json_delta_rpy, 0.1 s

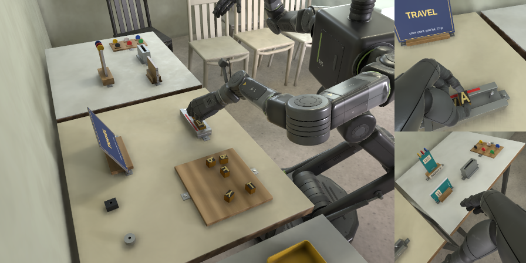R 366 -381 290, 40 64 -66, 68 -69 -25, 96, tips 15 -12 123, 21 106 124, 4 106 125, -13 107 122, -28 104 102. L 546 -10 58, 16 -54 -83, -96 -29 0, 10, tips 15 -30 124, 15 -66 125, 6 -45 63, -10 -43 56, -22 -42 51. Base. Camera 665 871 694, -11 -77 -63, -99 14 0

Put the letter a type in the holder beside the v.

{"left": {"position": {"x": -0.1, "y": 0.0, "z": -2.5}, "grip": 0.00}}
